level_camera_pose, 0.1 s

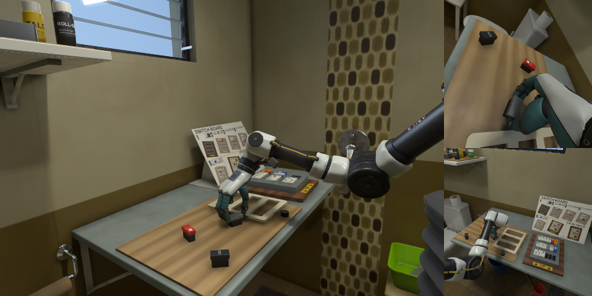R 25 352 758, 0 100 0, -87 0 -49, 42, tips 15 17 125, 24 74 126, 6 74 126, -10 41 66, -22 39 59. Base. Camera 393, -1 18 98, 100 4 0
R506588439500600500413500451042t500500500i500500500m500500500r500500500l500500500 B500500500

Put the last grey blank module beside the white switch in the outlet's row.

R506588440500600500413500451025t502521495i499493498m500493497r500500497l501500498
